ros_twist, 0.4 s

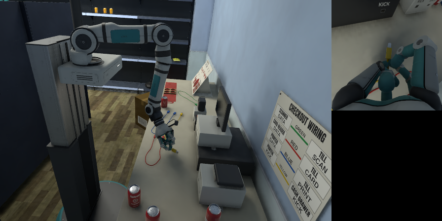R 500 -37 48, 52 -47 -72, -85 -40 -34, 30, tips 0 29 99, 25 -8 108, 7 9 136, 17 -23 67, -7 3 134. Base. Camera 507 -940 760, -5 88 -46, 99 9 5

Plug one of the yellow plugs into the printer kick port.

twist: {linear: {x: 0.000, y: -0.005, z: 0.003}, angular: {x: -0.27, y: 0.27, z: 0.46}}
gripper: {position: 0.015}
thumb: {thumb_x: 0.000, thumb_y: 0.000, thumb_z: 0.000}
index: {index_x: 0.000, index_y: 0.000, index_z: 0.000}
middle: {middle_x: 0.000, middle_y: 0.000, middle_z: 0.000}
ring: {ring_x: 0.000, ring_y: 0.000, ring_z: 0.000}
little: {little_x: 0.000, little_y: 0.000, little_z: 0.000}
cmd_vel: {linear: {x: 0.000, y: 0.000}, angular: {z: 0.000}}
